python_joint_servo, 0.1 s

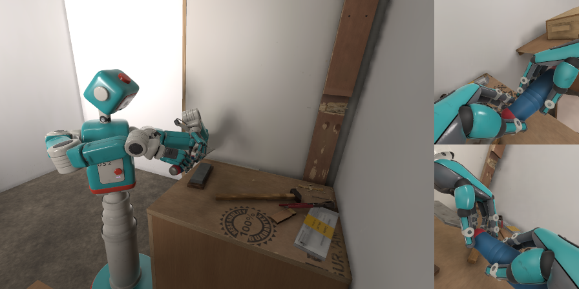R joints 106 -10 -75 62 -78 44 -156, 342 232 158, -29 52 -80, 58 76 29, 23, tips 11 16 84, 15 51 85, 1 46 85, -10 39 82, -21 41 73. L joints 15 76 40 129 82 -89 72, 317 260 166, 35 -47 -81, -86 -50 -8, 23, tips 10 -16 84, 15 -50 85, 2 -47 85, -9 -42 78, -18 -37 73. Torso joints 244. Camera 939 61 472, -85 39 -36, 40 92 6
right.servo_j([1.850, -0.174, -1.315, 1.089, -1.364, 0.765, -2.719])
right.gripper.move(0.023)
right.move_thumb(0.011, 0.016, 0.084)
right.move_index(0.015, 0.051, 0.085)
right.move_middle(0.001, 0.046, 0.085)
right.move_ring(-0.010, 0.039, 0.082)
right.move_little(-0.021, 0.041, 0.073)
left.servo_j([0.266, 1.320, 0.702, 2.245, 1.426, -1.554, 1.251])
left.gripper.move(0.023)
left.move_thumb(0.010, -0.016, 0.084)
left.move_index(0.015, -0.050, 0.085)
left.move_middle(0.002, -0.047, 0.085)
left.move_ring(-0.009, -0.042, 0.078)
left.move_little(-0.018, -0.037, 0.073)
torso.move(0.244)

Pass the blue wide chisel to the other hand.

right.servo_j([1.850, -0.173, -1.315, 1.088, -1.364, 0.765, -2.719])
right.gripper.move(0.009)
right.move_thumb(0.005, 0.032, 0.080)
right.move_index(0.014, 0.041, 0.084)
right.move_middle(0.003, 0.040, 0.084)
right.move_ring(-0.008, 0.033, 0.079)
right.move_little(-0.020, 0.040, 0.073)
left.servo_j([0.267, 1.322, 0.703, 2.244, 1.428, -1.556, 1.250])
left.gripper.move(0.026)
left.move_thumb(0.010, -0.015, 0.084)
left.move_index(0.015, -0.054, 0.085)
left.move_middle(0.002, -0.051, 0.085)
left.move_ring(-0.009, -0.046, 0.079)
left.move_little(-0.019, -0.041, 0.073)
